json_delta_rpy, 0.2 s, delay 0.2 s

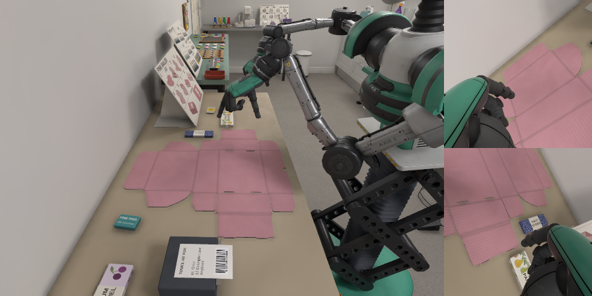R 410 -336 179, -12 -10 -99, 80 58 -16, 72, tips 15 -12 123, 15 105 124, 6 43 75, -10 40 66, -21 39 60. L 497 -16 215, 0 0 -100, -100 0 0, 72, tips 15 12 123, 15 -105 124, 6 -43 75, -10 -40 67, -21 -39 60. Base. Camera 530 701 560, 2 -84 -55, -100 -2 0

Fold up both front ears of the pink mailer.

{"right": {"position": {"x": -6.2, "y": 32.3, "z": -11.0}, "rotation": {"roll": 2.8, "pitch": -0.3, "yaw": 12.4}}}
